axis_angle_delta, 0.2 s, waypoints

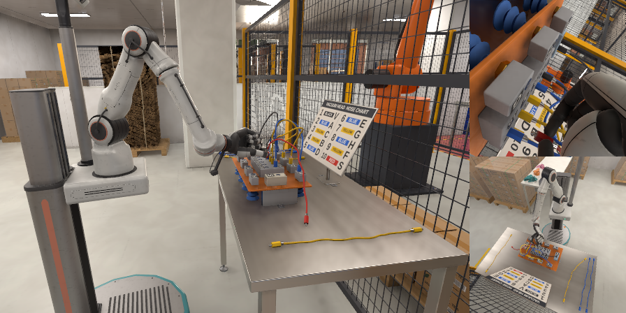R 672 -169 1054, 92 -33 -21, 33 94 -2, 0, tips 25 52 155, 26 79 157, 10 64 89, -15 61 79, -32 59 72. Base. Camera 185 -1190 1368, 30 91 -28, 95 -32 -1

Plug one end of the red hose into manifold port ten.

position: 0.0 -0.2 -1.8; thumb: 0.2 2.1 -1.1; index: 0.5 -2.3 -1.6; middle: 0.0 0.0 0.0; ring: 0.0 0.0 0.0; little: 0.1 0.0 0.0
